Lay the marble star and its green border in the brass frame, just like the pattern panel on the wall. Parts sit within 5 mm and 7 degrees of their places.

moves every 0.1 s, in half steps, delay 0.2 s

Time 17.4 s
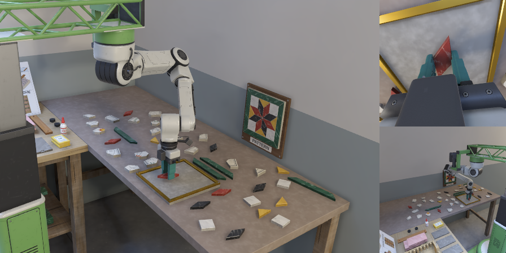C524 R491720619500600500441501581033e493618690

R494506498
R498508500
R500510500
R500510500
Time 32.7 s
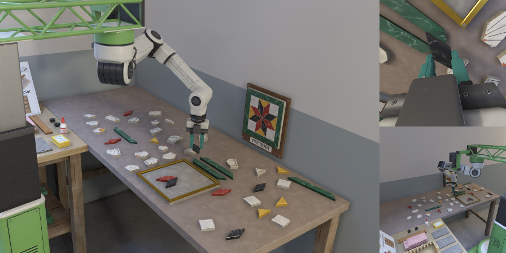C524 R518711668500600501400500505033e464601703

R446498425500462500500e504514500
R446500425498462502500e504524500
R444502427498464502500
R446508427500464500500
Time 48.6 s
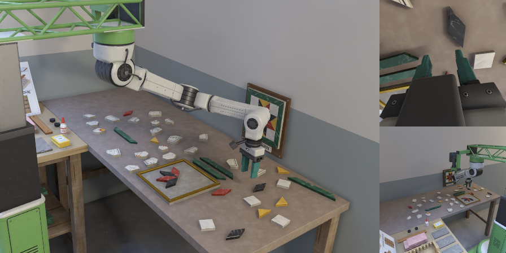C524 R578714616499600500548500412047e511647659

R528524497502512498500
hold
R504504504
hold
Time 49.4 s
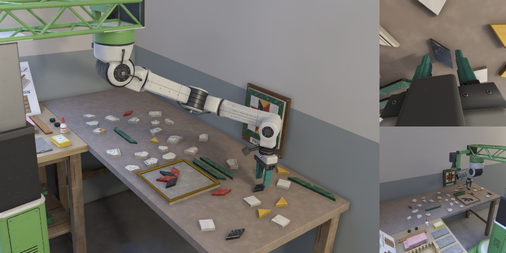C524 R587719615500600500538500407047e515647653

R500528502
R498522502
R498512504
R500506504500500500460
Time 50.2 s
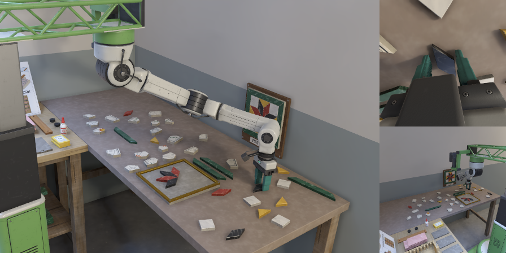C524 R587726616500600500539500408047e515650651

R500498500500500498460
R500498500500500498490
R500498500500500500490
R500500500500500500490
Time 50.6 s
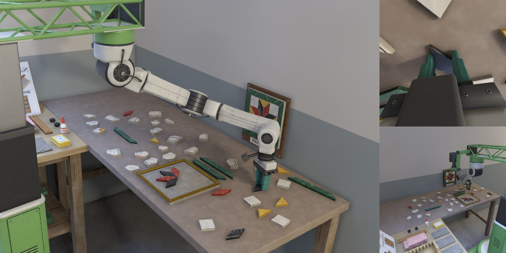C524 R587726616500600500539500408034e515650651

hold
hold
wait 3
R498480500
R494460500500498500500
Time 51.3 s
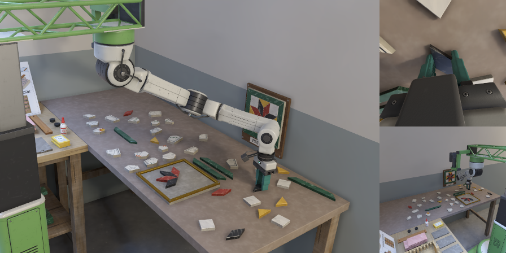C524 R588726616500600500539500408033e515650651

R480444505500496500500e492480536
R457442510500494502500
R431454516500494502500
R411470519500492502500
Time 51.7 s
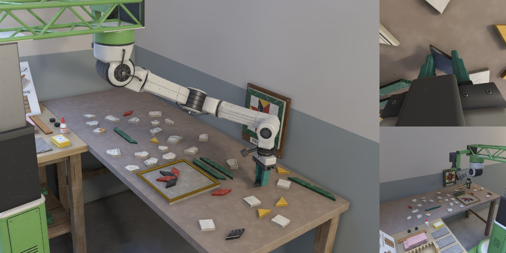C524 R586719616501600500540500409033e514648655

R401486521498492502500
R399496521498492502500e429522560
R399500521500492502500e427520554
R399500523500492502500e425520548
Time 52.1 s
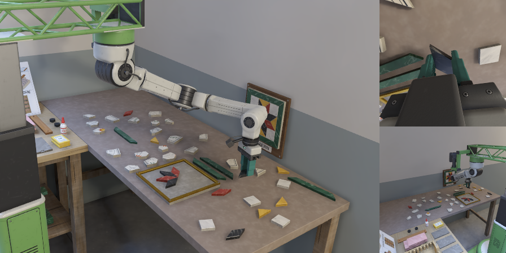C524 R566712620501600500546499411033e498651672

R399500521500492502500e422520544
R399500523500492502500e420518540
R399502521500492502500e416518536
R399504521500490502500e414516534
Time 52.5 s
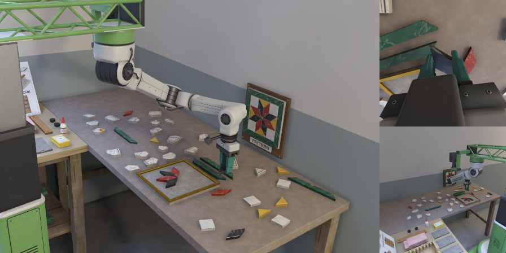C524 R545711625501600500551500414033e481655682

R401506521500490500500e410512529
R403512521500492500500e409510525
R413518517500494502500
R429524514500494502500
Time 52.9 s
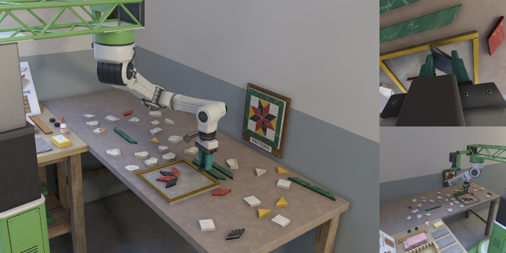C524 R524713629502600500556499417033e462658688

R451524511500496502500
R470522506500496502500
R486514503
hold
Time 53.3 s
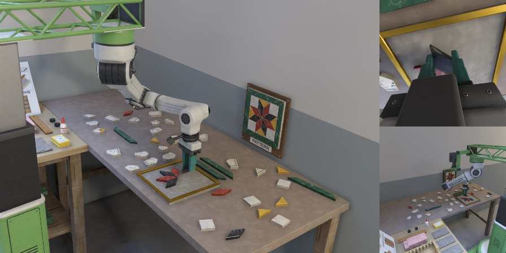C524 R511717632501600500559500420033e450659690

hold
hold
R500500498
R500502498
R500506500
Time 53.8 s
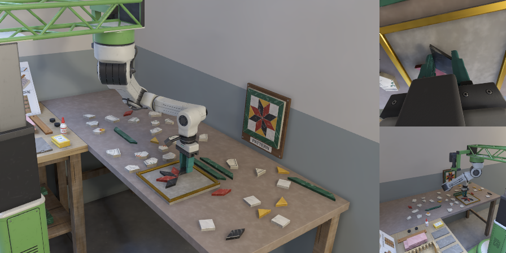C524 R510719633500600500560500420033e450660690

R500506500
R500506500
R498508500
R496508500
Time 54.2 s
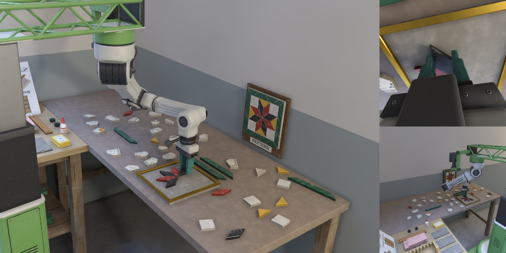C524 R510720632500600500560500420033e449660689

R496506500
R498506500
R498508500
hold
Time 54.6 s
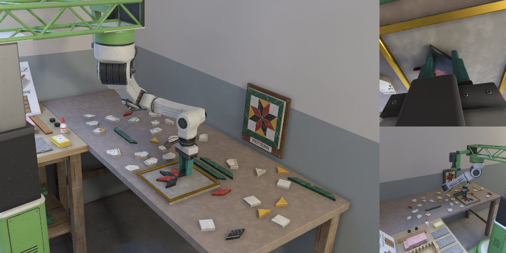C524 R509722633500600500560500420033e449661689

R500502500
R500500500
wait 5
R500500500500500500510
R500500500500500500506
hold
hold
hold
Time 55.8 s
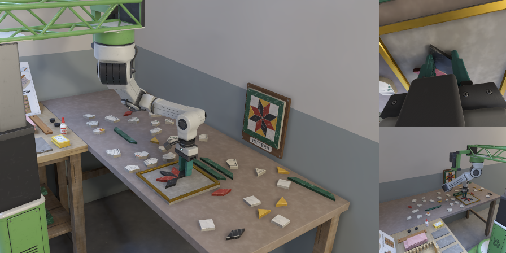C524 R509723632500600500560500420033e448661689

hold
R500494500500502498500
R502476498
R510460493502506500508
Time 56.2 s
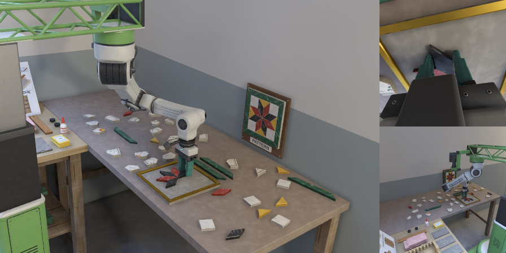C524 R509723632500600500560500420039e448661689

R527454475502516500500
R548458460500526500500
R563470447500532500500
R573484440500534500500e610490470
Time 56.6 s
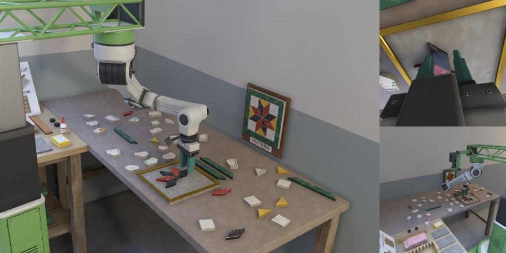C524 R512716630501600501555500417039e454659689

R577494436500534500500e610488462
R577500436500534500500e603488455
R578506436500534500500e593490451
R575512440500532500500e583490448
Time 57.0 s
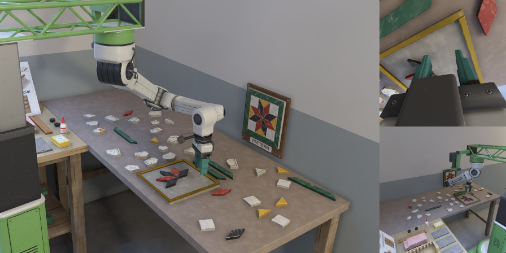C524 R529712617500600501531500405047e481657681

R565520449500530500500e567494453
R550524461500524498500e546498460
R534526472498518498500e527502473
R519522483498512498500
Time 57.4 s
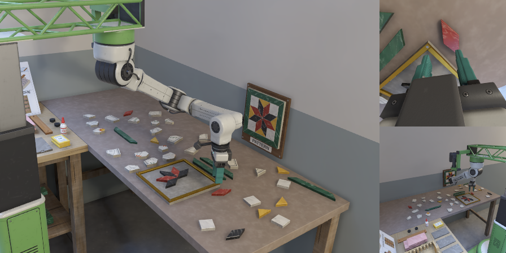C524 R543715605500600501508501400047e496655671

R508512494
R502504498500502500500
R500500500
hold
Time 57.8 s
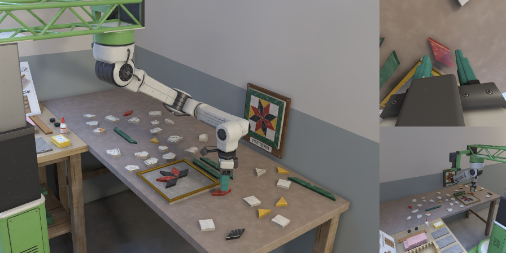C524 R547718602501600500501500400047e498656668

hold
R502514504500494500500
R504528506500490500500
R504532504
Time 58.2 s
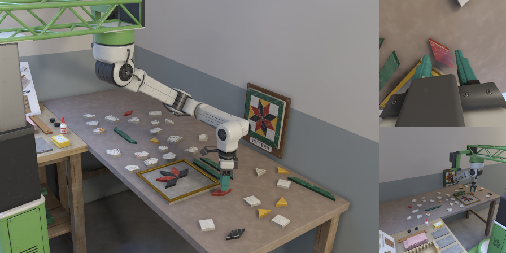C524 R547719602500600500501500400047e498656668

R502524502
R500516502
R500508504500500500460
R500502502500500500460
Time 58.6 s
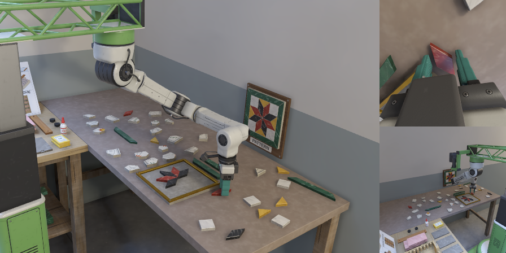C524 R548725603500600500505500400047e497659667

R500500496500500500460
R500500496
R500500498500500500462
hold
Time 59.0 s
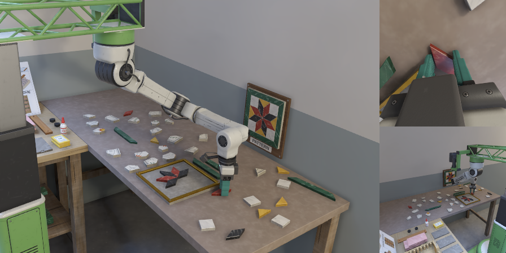C524 R548726602500600500505500400034e497659667

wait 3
R500480500
R496458504
R479442513500504500500e495474528
R459440526500510500500e480472543
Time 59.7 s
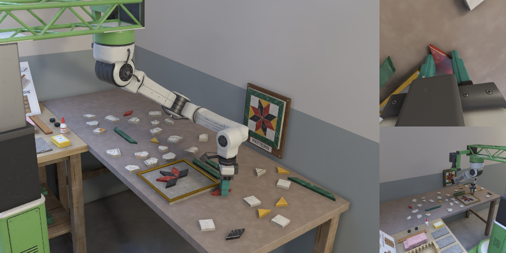C524 R548724602500600500505500400033e497659667

R436454543500512500500e455478556
R419474552500514500500e435488561
R411492557500514502500e421492562
R411504557500512502500e415492556
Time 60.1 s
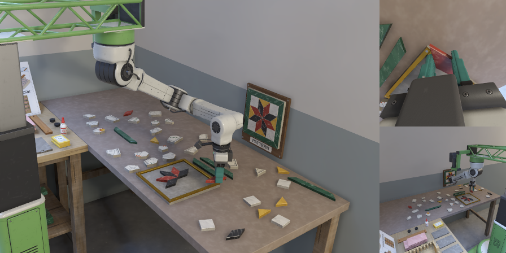C524 R540713608501600500499500400033e492654676

R421516552502512502500
R436524541502510502500
R456528528500508502500
R473526517
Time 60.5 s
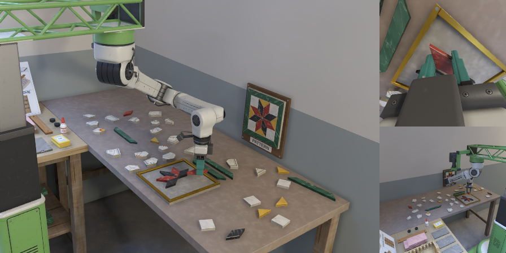C524 R522713619501600500490500401033e475652688

R488516507500502500500
R496506502
hold
hold
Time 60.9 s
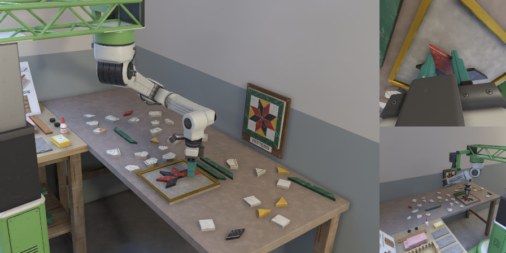C524 R515718624500600500486500401033e467652690

hold
R500502498
R500506498
R500508500
R500508502
R498508502
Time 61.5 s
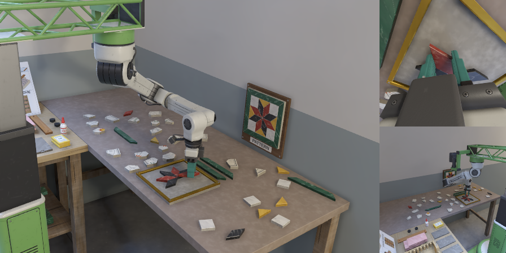C524 R515719623500600500486500401033e467653690

R496508502
R498506502
R498506500
R498506500
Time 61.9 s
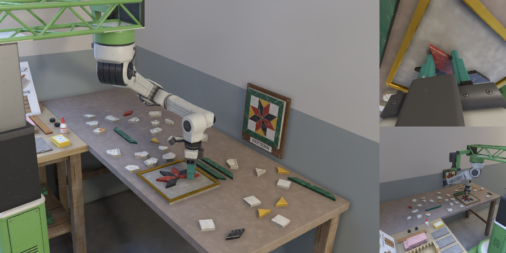C524 R515721624500600500486500401033e466653690

R500506500
R500502500
hold
hold
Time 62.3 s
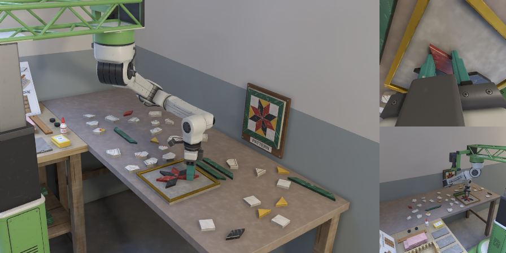C524 R515722624500600500486500401033e466654690

hold
hold
hold
hold
R500500500500500500510
R500500500500500500506
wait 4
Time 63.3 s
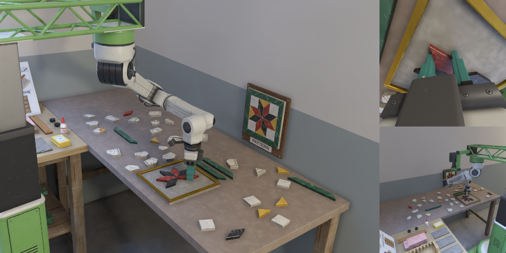C524 R515723624500600500486500401039e466654690

R500498500
R500484498
R502466494500500500508
R511456477500496500500
R523456453500492500500
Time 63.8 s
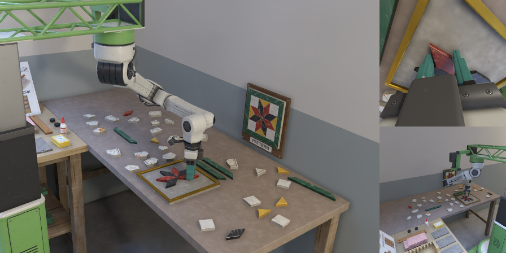C524 R515719623500600500486500401039e466653690

R532466430500490500500
R541480414500488500500
R543490406500488500500e590522431
R545496404500488500500e586518426
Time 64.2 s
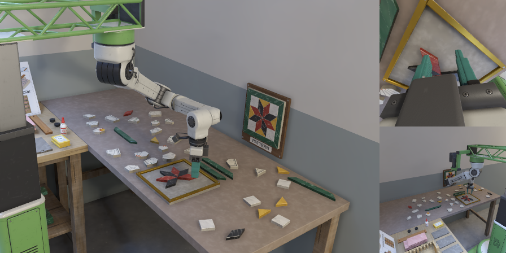C524 R521712610500600500493500400047e480657682

R545500406500488500500e578518422
R545500404500486500500e570516418
R545500406500488498500e564510417
R543500406498488498500e559506415
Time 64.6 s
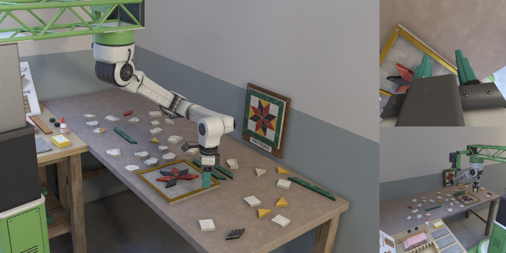C524 R530712592499600500501500400047e494659669

R543500406498488498500e555502415
R545498406500488498500e553496411
R545500404500488498500e549490408
R547500406498488498500e545486410
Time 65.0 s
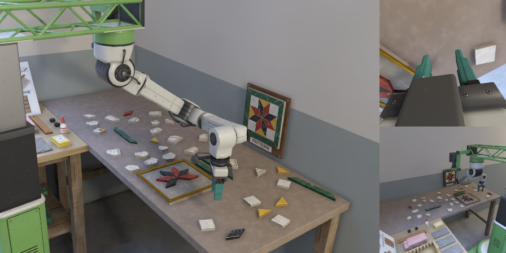C524 R539712572499600500510500401047e507661651

R547504406498488498500e539484410
R545508408498488500500
R541516416498488498500
R536522430500490498500
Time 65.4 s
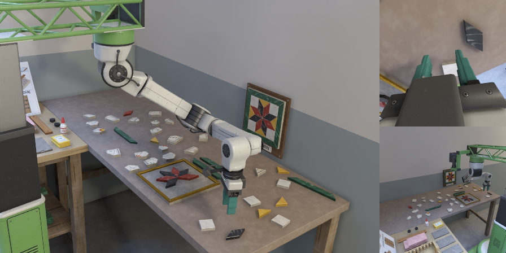C524 R548712552499600500519500402047e517658631

R527524449500492498500
R520524467498494498500
R511516485
R504506494
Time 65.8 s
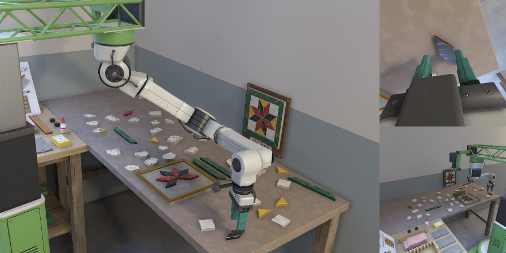C524 R555717538499600501526501403047e520656614

R502500500
hold
hold
hold
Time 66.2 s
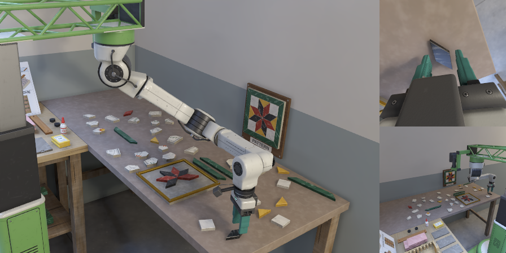C524 R556719537500600500527500404047e520657612

R498514502500498500500
R496526504502496500500
R496530504
R498524502
R500516502
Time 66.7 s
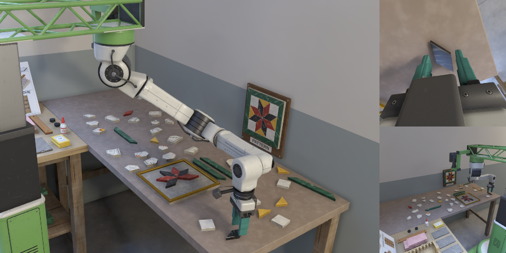C524 R555721538500600500528500404047e519658612

R500508502500500500460
R500504500500500500460
R500502498500500500460
hold
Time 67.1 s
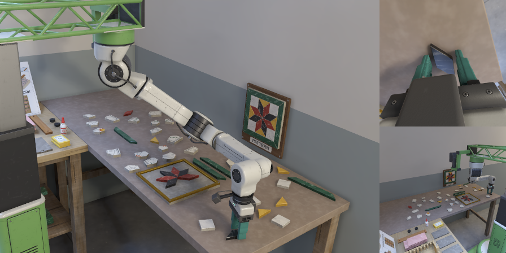C524 R555725538500600500528501404047e518659611

R500498500500500500460
R500498500500500500466
hold
hold
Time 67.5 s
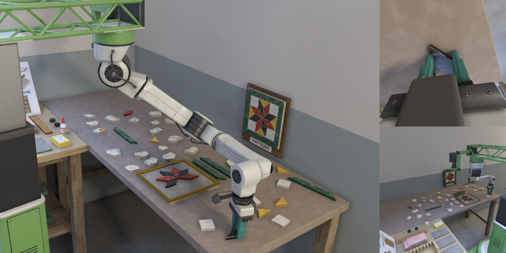C524 R555726538500600501528501404034e518659611

hold
R498480500e508488508
R498458504500504500500
R491444520500514500500
R478444537500526500500
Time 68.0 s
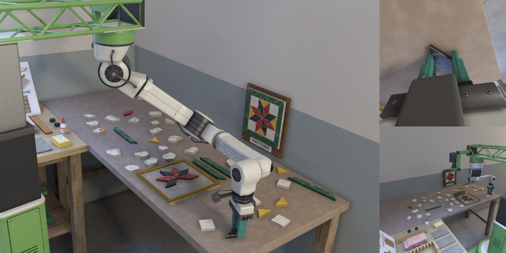C524 R555723538500600500528500404033e519658612

R467456558500532500500
R458472574500536502500e488502583
R453486584500536502500e479504589
R453494586500536502500e473504589
